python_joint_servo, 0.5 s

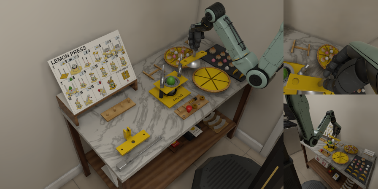R joints -5 4 128 -16 -105 23, 516 6 310, -11 4 -99, 90 -43 -12, 5, tips 20 44 148, 31 65 150, 8 69 151, -13 51 67. Torso joints 822. Base. Camera -173 969 1116, 54 -46 -71, -66 -75 -1
arm.servo_j([-0.088, 0.065, 2.237, -0.272, -1.830, 0.395])
arm.gripper.move(0.005)
arm.move_thumb(0.020, 0.044, 0.148)
arm.move_index(0.031, 0.065, 0.150)
arm.move_middle(0.008, 0.069, 0.151)
arm.move_ring(-0.013, 0.051, 0.067)
torso.move(0.822)
base.move(0.000, 0.000, 0.000)

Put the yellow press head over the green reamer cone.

arm.servo_j([-0.385, 0.149, 2.202, -0.473, -1.850, 0.572])
arm.gripper.move(0.000)
arm.move_thumb(0.021, 0.057, 0.144)
arm.move_index(0.029, 0.060, 0.148)
arm.move_middle(0.008, 0.061, 0.147)
arm.move_ring(-0.013, 0.051, 0.068)
